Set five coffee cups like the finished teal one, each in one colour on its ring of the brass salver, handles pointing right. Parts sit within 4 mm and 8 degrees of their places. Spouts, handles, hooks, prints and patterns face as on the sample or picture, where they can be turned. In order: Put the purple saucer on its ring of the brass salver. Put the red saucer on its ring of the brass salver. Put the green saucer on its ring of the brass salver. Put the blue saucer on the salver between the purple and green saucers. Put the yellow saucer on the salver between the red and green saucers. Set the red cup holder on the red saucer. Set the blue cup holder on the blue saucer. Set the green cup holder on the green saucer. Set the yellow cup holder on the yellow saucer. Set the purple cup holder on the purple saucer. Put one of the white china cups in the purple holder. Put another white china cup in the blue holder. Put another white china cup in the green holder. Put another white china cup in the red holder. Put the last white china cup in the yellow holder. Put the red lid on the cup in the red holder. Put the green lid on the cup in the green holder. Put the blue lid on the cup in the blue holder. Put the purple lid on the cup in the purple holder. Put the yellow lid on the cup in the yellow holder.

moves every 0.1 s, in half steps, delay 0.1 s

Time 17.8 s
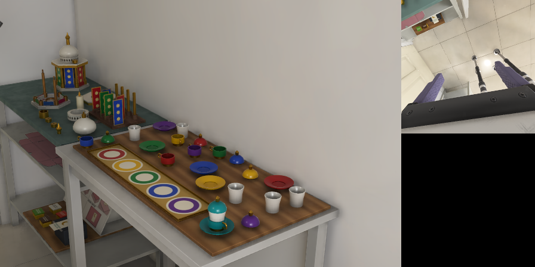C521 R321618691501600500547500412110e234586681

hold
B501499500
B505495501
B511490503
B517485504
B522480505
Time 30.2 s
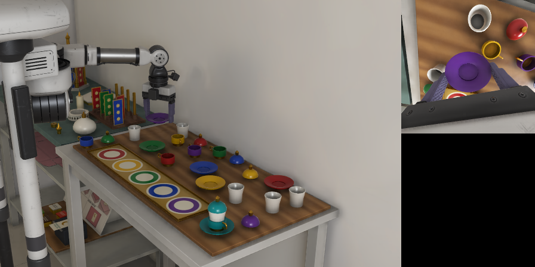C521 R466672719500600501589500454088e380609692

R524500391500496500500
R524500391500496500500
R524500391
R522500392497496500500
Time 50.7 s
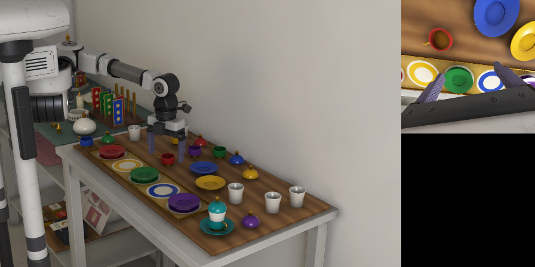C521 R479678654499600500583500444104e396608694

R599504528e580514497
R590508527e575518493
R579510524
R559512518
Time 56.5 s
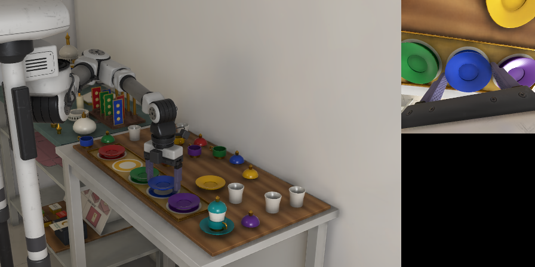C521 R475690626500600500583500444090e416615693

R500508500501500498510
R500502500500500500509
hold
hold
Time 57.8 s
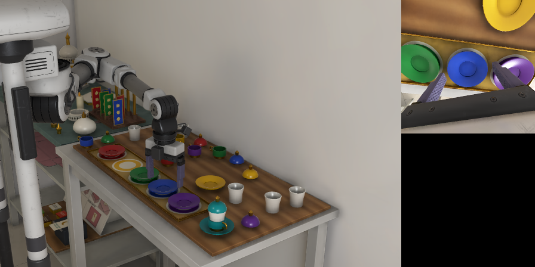C521 R477685626500600500583500444099e416613693

R577466520
R591482522
R595494523
R591504522
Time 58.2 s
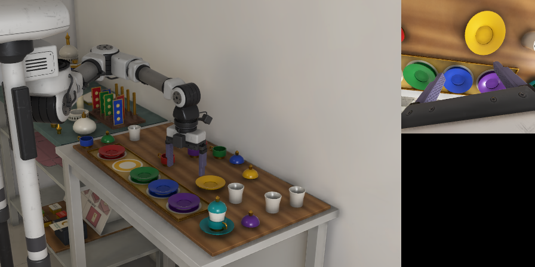C521 R494678630500600500583500444104e425610691

R577508520
R556510514501500498500
R537508510
R518504506
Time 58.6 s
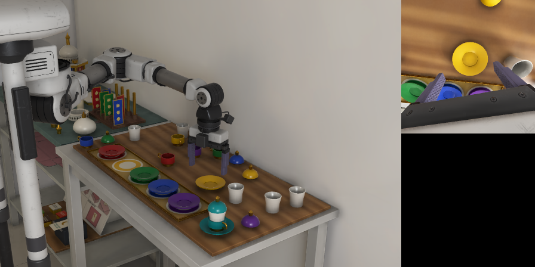C521 R509680634500600500583500444104e435612687

hold
R500500500
hold
R500502500
R500514500
R501526498
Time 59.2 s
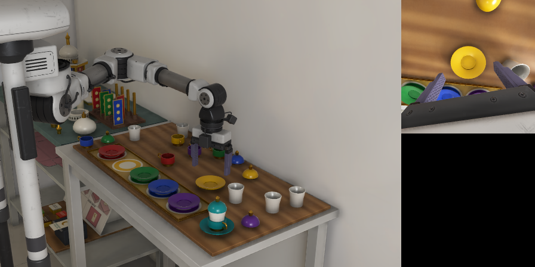C521 R511680635500600500583500444104e437612686

R501538498
R500544500
R500542500
R500534500
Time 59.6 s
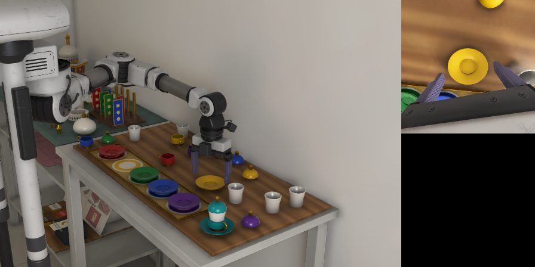C521 R511688635500600500583500444104e437616686

R500522500
R500512500
hold
hold
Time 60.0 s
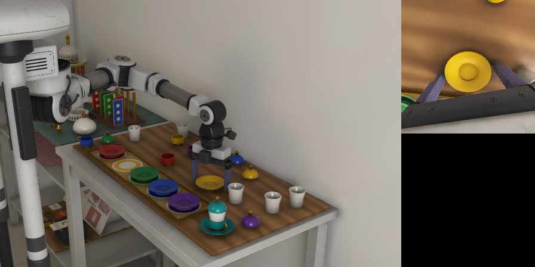C521 R511693635500600500583500444104e438618686

R500500500500500500481
hold
hold
hold
hold
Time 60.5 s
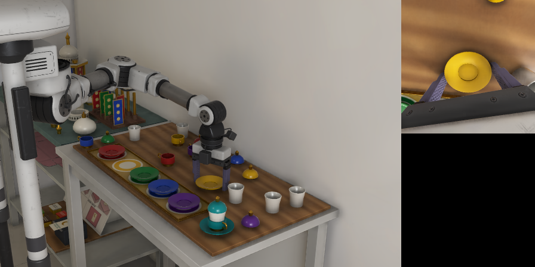C521 R511694635500600500583500444090e438618686

hold
R500500500500500500493
R500500500500500500504
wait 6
R500484500
R496468502
R477450511
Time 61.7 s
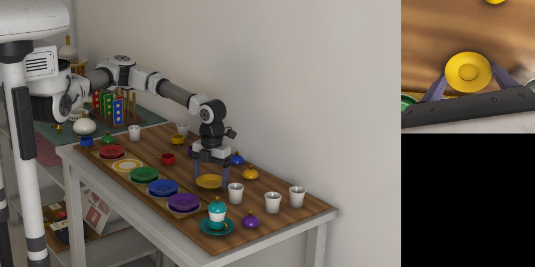C521 R511691635500600500583500444090e438618686

R456442522e451476519
R434448536e424474526
R417464545e405480527
R407478548e392486525
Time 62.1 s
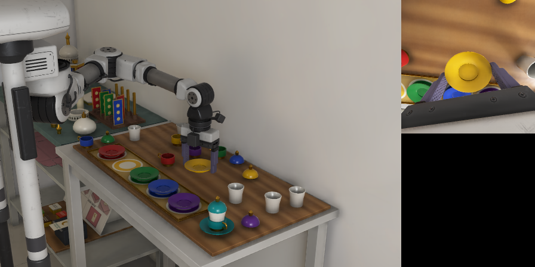C521 R500680640501600500583500444090e427612690

R406486550
R404494549
R404498549
R406502550
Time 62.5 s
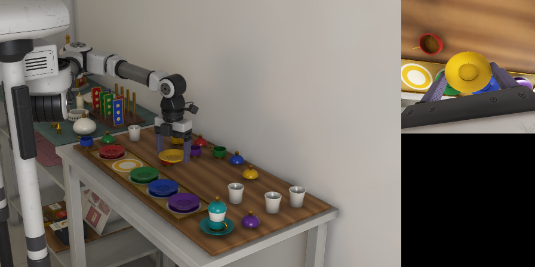C521 R479678651501600500583499444090e403609694

R406504550
R406506550
R407512548
R414520546
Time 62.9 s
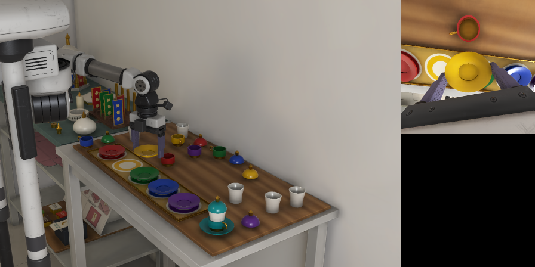C521 R459679662501600500583500444090e376608691

R426524540
R444524528
R465522517e460514480
R484516508
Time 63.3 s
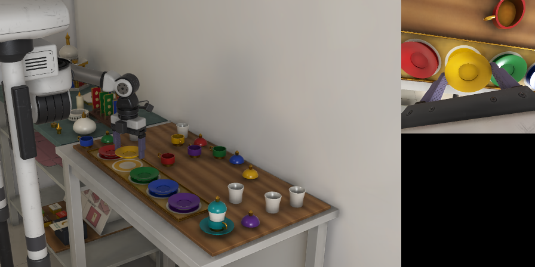C521 R444684670500600500583500444090e356609683

R496508502
hold
R500502500
hold
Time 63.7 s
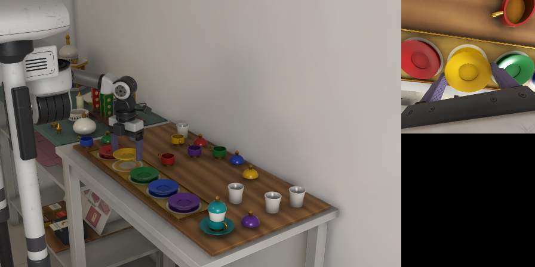C521 R443686670500600500583500444090e354611682

hold
R500512503
R502524504
R500530503
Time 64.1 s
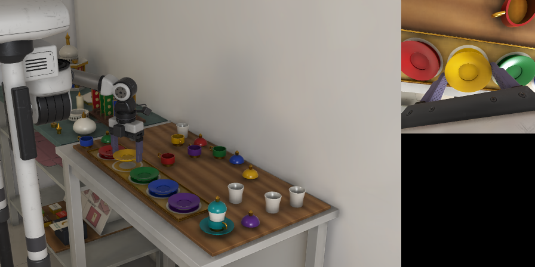C521 R443688671500600500583500444090e354612682

R500528500
R500518500
R500508500500500500510
R500502500500500500509
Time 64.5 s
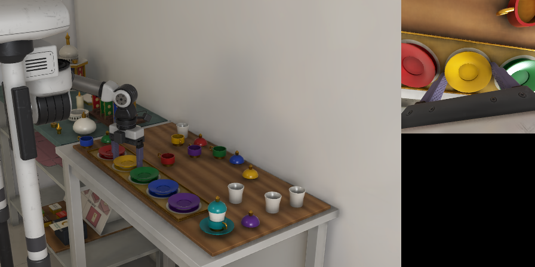C521 R443693671500600500583500444090e355615682

hold
hold
hold
R500500500
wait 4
R500486500
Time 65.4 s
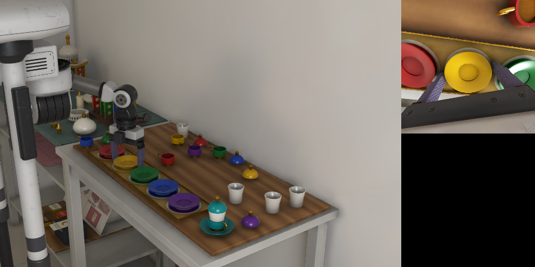C521 R443693671500600500583500444099e355615682

R503470500
R512452501500508500500
R525442503500518500463
R551450505500536500500
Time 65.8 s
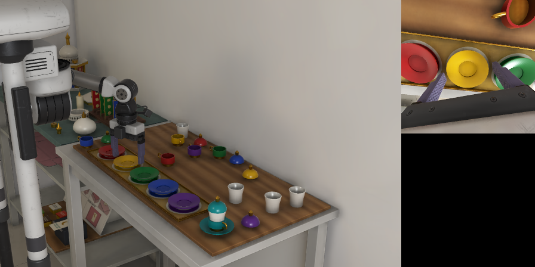C521 R444687671500600500582500442099e355611682

R573466509500554500500
R583482509500566500500e585506536
R583494509498568499500
R580504509500566500500
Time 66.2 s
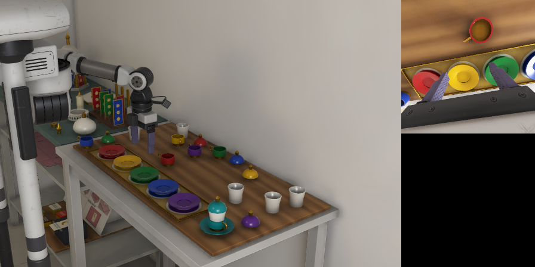C521 R458679673500600500555500417079e369608688

R576508509500560500500
R560508507501544498500
R539506504501526498500
R519504501
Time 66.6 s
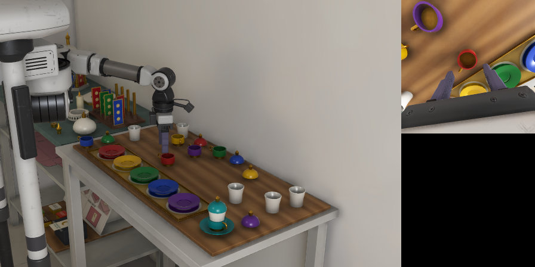C521 R474680674500600500516500401062e386610693

R504502501500502500500
R500500500
hold
R500502500
R500518500
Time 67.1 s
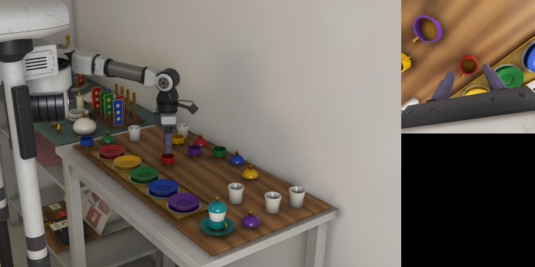C521 R476680674500600500511500401062e388611693

R500536500
R500546500
R501544498
R501530498
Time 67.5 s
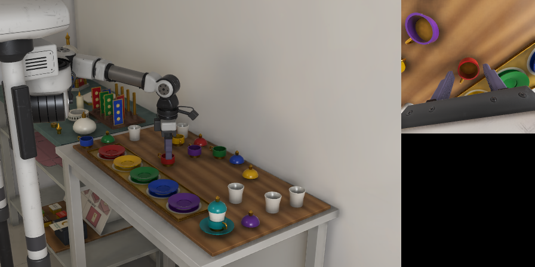C521 R476687674500600500511500401062e389614694

R500516500
hold
hold
R500500500500500500479
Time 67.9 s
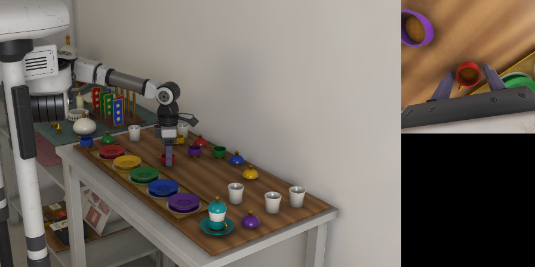C521 R476691674500600500511500401062e389616694

hold
hold
hold
hold
hold
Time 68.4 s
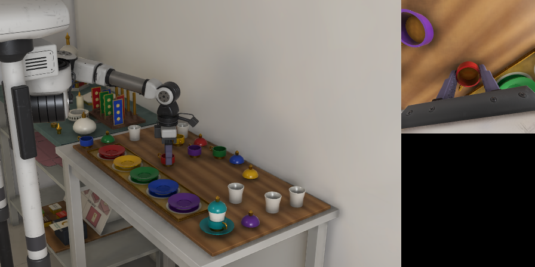C521 R476691674500600500511500401046e389616694

R500500500500500500492
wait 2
R497484500500498500500
R490466503500492500500
R474456511501468498500
R458456516500444500500
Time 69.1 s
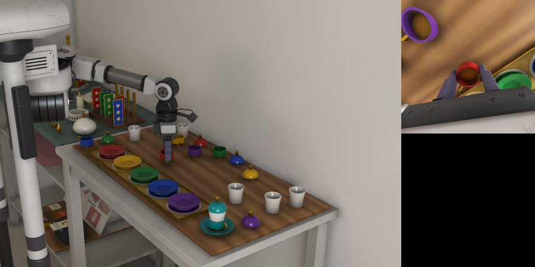C521 R475687675500600500516500401046e388614693

R451466519500430500500
R450480518500424500500e446492485
R451488519500422500500e445496484
R454492518499422502500e449496485
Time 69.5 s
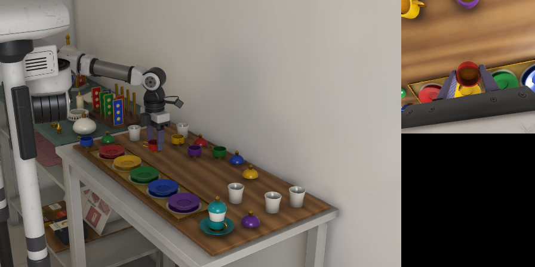C521 R464680679501600500564500423046e376610691

R455496517499422502500
R457498515500422500500
R458500516500422500500
R460500517500422500500
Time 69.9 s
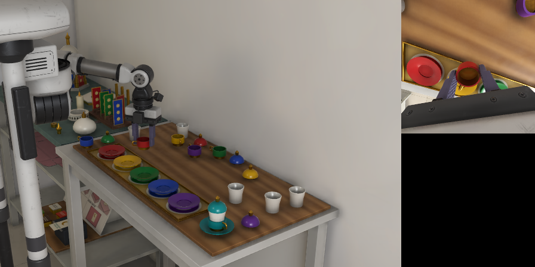C521 R455679683500600500596500472046e366609687

R458500516500422500500
R458500516500422500500
R458500516500420500500
R457502515499420502500
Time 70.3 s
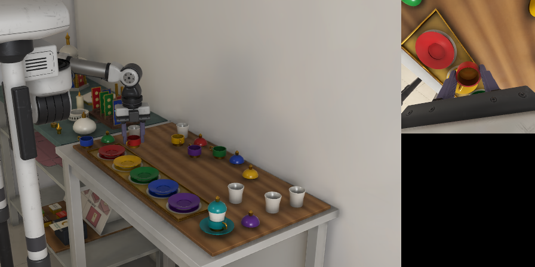C521 R445679686501600500595499531046e357608683

R455502517499422502500e461502476
R454504518500422500500
R451508519500422500500
R450510518502424501500
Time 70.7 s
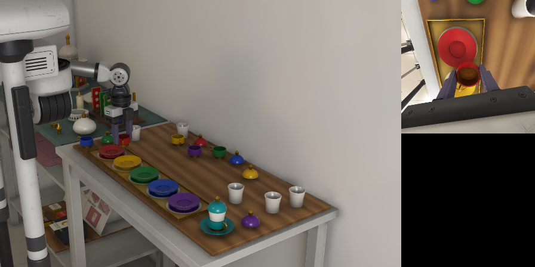C521 R436680690501600500562500579046e348608677

R455512517502436501500
R465514514500454500500
R481514509500476500500
R493510502500492500500
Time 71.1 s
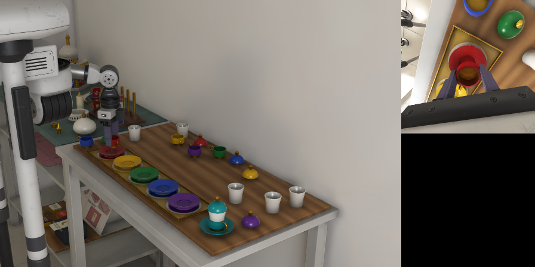C521 R427683693500600500524500597046e341608671

hold
R500500500500500500500
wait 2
R500508500
R498516499
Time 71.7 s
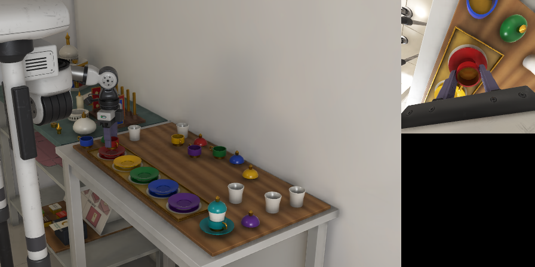C521 R426684693500600500522500597046e340608671

R498520499
R498520499
R500514500
R500508500500500500515
